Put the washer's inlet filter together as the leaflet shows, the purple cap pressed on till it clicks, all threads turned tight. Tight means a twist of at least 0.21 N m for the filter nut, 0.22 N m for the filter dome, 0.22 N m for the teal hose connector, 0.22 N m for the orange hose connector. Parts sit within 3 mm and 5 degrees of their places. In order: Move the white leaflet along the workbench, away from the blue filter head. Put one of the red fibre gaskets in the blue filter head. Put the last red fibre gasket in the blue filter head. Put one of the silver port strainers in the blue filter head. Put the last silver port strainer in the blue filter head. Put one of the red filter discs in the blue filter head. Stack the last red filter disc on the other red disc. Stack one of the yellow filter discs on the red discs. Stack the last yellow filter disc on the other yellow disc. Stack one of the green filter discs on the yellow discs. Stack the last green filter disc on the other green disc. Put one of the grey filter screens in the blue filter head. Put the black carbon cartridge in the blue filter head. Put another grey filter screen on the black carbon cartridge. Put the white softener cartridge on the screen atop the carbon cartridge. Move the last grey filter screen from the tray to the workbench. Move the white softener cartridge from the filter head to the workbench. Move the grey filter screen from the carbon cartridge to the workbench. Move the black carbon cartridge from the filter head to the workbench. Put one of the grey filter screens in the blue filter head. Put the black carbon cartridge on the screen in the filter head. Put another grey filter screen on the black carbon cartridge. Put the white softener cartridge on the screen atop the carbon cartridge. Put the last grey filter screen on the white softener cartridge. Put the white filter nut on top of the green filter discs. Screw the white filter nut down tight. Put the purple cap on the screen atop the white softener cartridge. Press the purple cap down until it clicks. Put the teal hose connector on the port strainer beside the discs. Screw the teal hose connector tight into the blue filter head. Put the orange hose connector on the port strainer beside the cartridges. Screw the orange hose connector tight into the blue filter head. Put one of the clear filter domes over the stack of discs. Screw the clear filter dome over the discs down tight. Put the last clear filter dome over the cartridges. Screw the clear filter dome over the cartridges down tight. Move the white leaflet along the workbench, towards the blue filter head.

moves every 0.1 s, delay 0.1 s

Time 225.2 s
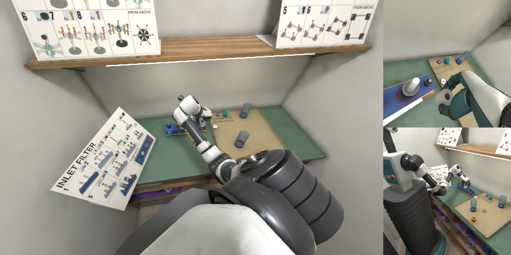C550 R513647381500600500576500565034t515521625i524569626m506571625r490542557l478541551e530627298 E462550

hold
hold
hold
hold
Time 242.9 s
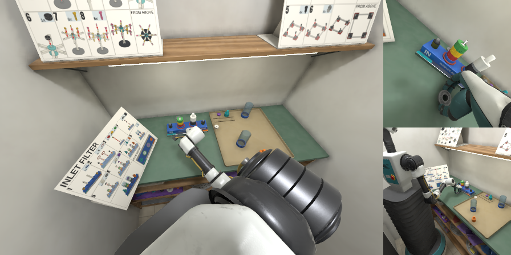C550 R494678366500600500482500598034t515521624i524569625m507570625r490541561l479540555e538635272 E462550

R500500499
hold
hold
R499499500
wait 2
Rt500502500i499499500m500498500
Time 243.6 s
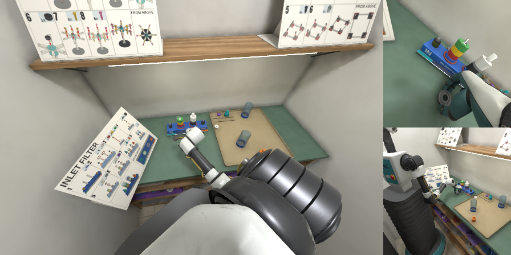C550 R494679366500600500482500598034t515521624i524569625m507570625r490541561l479540555e538635272 E462550

Rt500501500i500501500m500501500
Rt500498500i500502500m500502500
Rt500496500i500504500m500505500
Rt500492500i500510500m500509500r500500501l500500501
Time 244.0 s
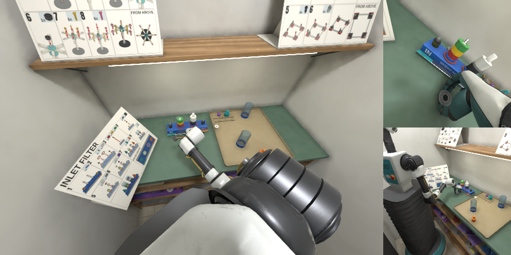C550 R494679366500600500482500598037t515519624i524570625m507572625r490541561l479540555e538635272 E462550

Rr500500502l500500502
Rt500497500i500508500m500506500
Ri500503500r500500502l500500502
R499490499t500501500i499500500m499502500r500500502l500500502
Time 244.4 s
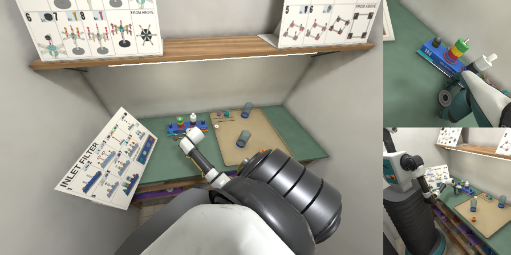C550 R494679366500600500482500598052t515513624i524581625m507580625r490541563l478540557e538635272 E462550

R499474499i500499500r500500502
R500457502m500499500
R500447504i500499500r500499501l500499501
R501443507
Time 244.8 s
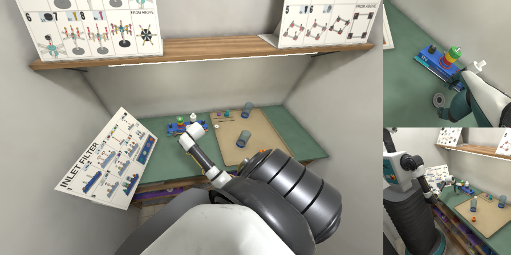C550 R494665366500600500482500598051t515514624i524580625m506580625r490541565l478540559e539635276 E462550

R501441512
R503444520l501500500
R504448528
R506458538
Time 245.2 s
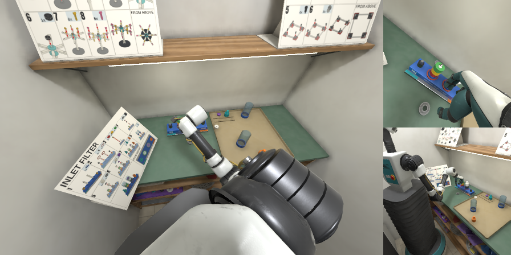C550 R495646372500600500482500598051t515514624i524579625m506580625r490540566l479539559e540632285 E462550

R508471546
R509485549
R508497544
R505503531
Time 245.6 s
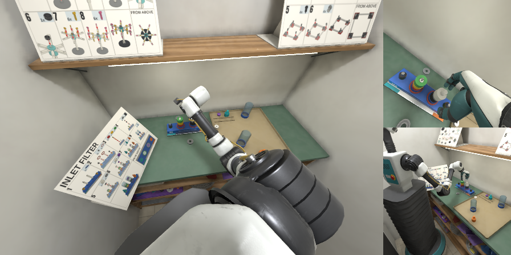C550 R498637392500600499482501598051t515514624i524579625m506580625r490540566l479539559e540622305 E462550

R502503515
hold
hold
hold
